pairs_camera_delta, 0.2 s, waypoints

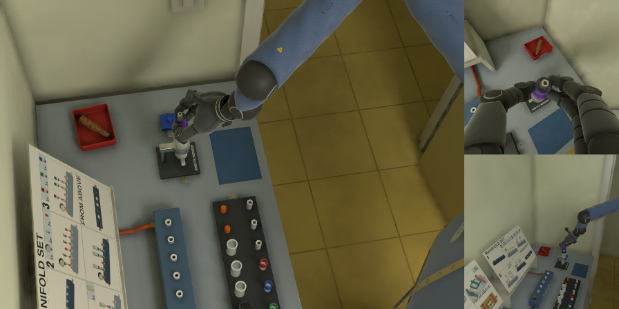R -127 -85 1804, -59 11 80, 38 -83 40, 19, tips 0 -21 176, 15 20 178, -15 21 178. Base. Camera 2558, 5 -49 -87

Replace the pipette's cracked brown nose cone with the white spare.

position x=-1 y=+9 z=+14 rotation rx=+0.0 ry=-0.1 rz=+0.0 grip=-14 thumb thumb_x=+0 thumb_y=+28 thumb_z=-14 index index_x=+0 index_y=-24 index_z=-10 middle middle_x=+0 middle_y=-23 middle_z=-9
